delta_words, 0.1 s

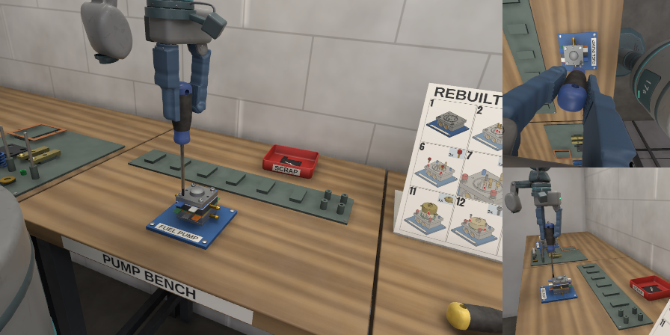R -110 154 508, 0 100 0, -67 0 -74, 31. Base. Camera 372, 3 43 90, 100 -7 0

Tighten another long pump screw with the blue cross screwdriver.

R left 7 down 2 away 6 cw 32 tipleft 1 close 8 B500500500
